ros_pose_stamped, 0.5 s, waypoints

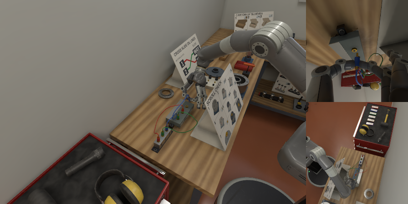R 663 111 100, -14 54 -83, -99 -5 14, 7, tips 0 -17 157, 30 94 177, 0 14 160, -30 94 176. Camera 156 743 783, 61 -44 -66, -61 -79 -4
pose: {position: {x: 0.6634, y: 0.1113, z: 0.1001}, orientation: {x: -0.679, y: 0.674, z: 0.250, w: 0.149}}
gripper: {position: 0.0071}
thumb: {thumb_x: 0.0000, thumb_y: -0.0167, thumb_z: 0.1566}
index: {index_x: 0.0303, index_y: 0.0942, index_z: 0.1765}
middle: {middle_x: 0.0000, middle_y: 0.0137, middle_z: 0.1595}
ring: {ring_x: -0.0303, ring_y: 0.0942, ring_z: 0.1760}

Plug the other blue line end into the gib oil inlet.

pose: {position: {x: 0.6644, y: 0.1257, z: 0.0941}, orientation: {x: -0.747, y: 0.541, z: 0.314, w: 0.226}}
gripper: {position: 0.0000}
thumb: {thumb_x: 0.0000, thumb_y: 0.0039, thumb_z: 0.1433}
index: {index_x: 0.0303, index_y: 0.0941, index_z: 0.1766}
middle: {middle_x: 0.0000, middle_y: -0.0185, middle_z: 0.1348}
ring: {ring_x: -0.0303, ring_y: 0.0943, ring_z: 0.1759}
